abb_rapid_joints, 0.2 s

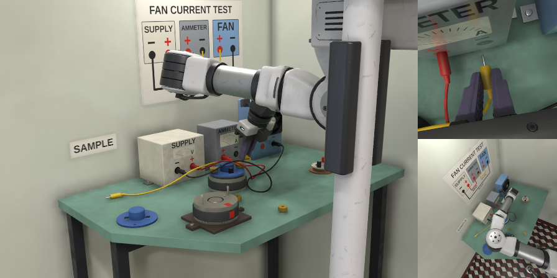R joints -23 97 103 106 113 76 88, 762 -227 49, 43 3 -90, 6 -100 -1, 11. Torso joints 619. Base. Camera -249 675 435, 77 -59 -24, -61 -79 -3
MoveAbsJ [-22.9,97.0,102.6,106.2,113.0,75.7,88.1], vmax, fine, tool0;
g_MoveTo 11.5;
Set_torso [619.1];
Set_base [0.0,0.0,0.0];

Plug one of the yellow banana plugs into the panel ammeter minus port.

MoveAbsJ [-22.0,96.8,102.5,104.4,112.9,75.3,89.0], vmax, fine, tool0;
g_MoveTo 0.1;
